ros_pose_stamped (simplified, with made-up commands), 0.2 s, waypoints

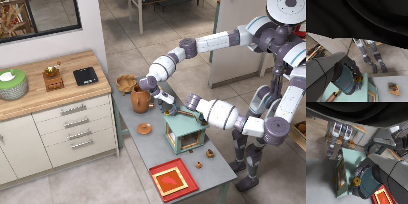R 738 -81 225, 0 2 -100, -81 58 1, 32, tips 21 31 153, 33 85 154, 9 84 154. L 565 91 226, 1 -2 -100, 89 45 0, 17, tips 20 -39 153, 33 -77 154, 8 -77 154. Base. Camera 1320 1166 1514, -27 -70 -66, -93 37 -1
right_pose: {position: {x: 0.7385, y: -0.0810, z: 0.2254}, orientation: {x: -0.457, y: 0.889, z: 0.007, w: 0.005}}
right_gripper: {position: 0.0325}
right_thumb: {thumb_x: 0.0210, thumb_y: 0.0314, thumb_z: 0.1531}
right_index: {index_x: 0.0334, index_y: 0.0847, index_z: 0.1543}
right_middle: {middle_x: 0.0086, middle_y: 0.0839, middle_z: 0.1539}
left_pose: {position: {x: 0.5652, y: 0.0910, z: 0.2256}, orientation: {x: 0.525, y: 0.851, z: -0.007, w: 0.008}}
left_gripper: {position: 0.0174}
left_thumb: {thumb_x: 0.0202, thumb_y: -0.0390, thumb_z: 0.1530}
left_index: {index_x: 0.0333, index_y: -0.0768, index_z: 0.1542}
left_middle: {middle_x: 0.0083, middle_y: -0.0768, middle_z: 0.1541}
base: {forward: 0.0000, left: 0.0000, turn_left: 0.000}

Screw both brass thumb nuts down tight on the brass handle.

right_pose: {position: {x: 0.7372, y: -0.0810, z: 0.2269}, orientation: {x: -0.625, y: 0.781, z: 0.000, w: -0.006}}
right_gripper: {position: 0.0172}
right_thumb: {thumb_x: 0.0210, thumb_y: 0.0404, thumb_z: 0.1532}
right_index: {index_x: 0.0334, index_y: 0.0757, index_z: 0.1543}
right_middle: {middle_x: 0.0086, middle_y: 0.0759, middle_z: 0.1539}
left_pose: {position: {x: 0.5637, y: 0.0896, z: 0.2266}, orientation: {x: 0.681, y: 0.732, z: 0.000, w: 0.002}}
left_gripper: {position: 0.0027}
left_thumb: {thumb_x: 0.0212, thumb_y: -0.0520, thumb_z: 0.1500}
left_index: {index_x: 0.0323, index_y: -0.0718, index_z: 0.1532}
left_middle: {middle_x: 0.0083, middle_y: -0.0718, middle_z: 0.1521}
base: {forward: 0.0001, left: 0.0001, turn_left: 0.000}
